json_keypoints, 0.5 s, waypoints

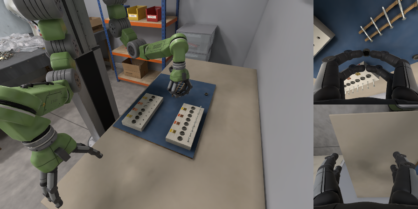R 403 -502 91, 18 0 -98, 0 100 0, 126, tips 18 -74 147, 18 74 147, -18 74 147, -18 -74 147. L 537 34 49, 14 -11 -98, 62 78 0, 13, tips 18 16 131, 18 -14 131, -18 -8 128, -18 8 128. Base. Camera 708 -557 516, -35 67 -66, 90 44 -3
{"right": {"points": [381.9, -501.1, 209.4, 402.8, -574.6, 91.5, 403.2, -428.5, 91.0], "thumb": [18.4, -73.9, 146.7], "index": [18.4, 73.7, 146.7], "middle": [-18.4, 73.7, 146.7], "ring": [-18.4, -73.7, 146.7]}, "left": {"points": [519.9, 47.4, 167.5, 547.3, 47.4, 49.5, 526.6, 21.3, 49.4], "thumb": [18.4, 15.6, 131.0], "index": [18.4, -13.8, 130.8], "middle": [-18.4, -8.1, 128.0], "ring": [-18.4, 8.5, 127.9]}, "base": [0.0, 0.0, 0.000]}

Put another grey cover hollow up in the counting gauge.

{"right": {"points": [382.7, -501.3, 209.4, 403.2, -574.8, 91.4, 403.1, -428.7, 90.9]}, "left": {"points": [432.8, -57.4, 172.2, 453.4, -68.8, 54.1, 437.3, -80.7, 54.1], "thumb": [18.4, 11.0, 128.6], "index": [18.4, -7.7, 127.8], "middle": [-18.4, -7.9, 127.8], "ring": [-18.4, 8.2, 127.7]}, "base": [-0.3, 0.5, 0.000]}
